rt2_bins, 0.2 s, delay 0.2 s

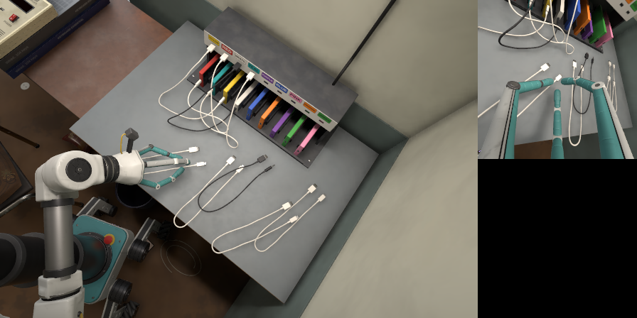R 372 -297 55, 49 -52 -70, -61 -78 15, 20, tips 0 -16 200, 14 8 200, -14 8 199. Base. Camera 180 -464 841, 32 3 -95, 33 -94 8

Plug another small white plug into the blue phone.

0 128 128 128 128 128 128 226 128 128 128 128 128 128 128 128 128 128 128 128
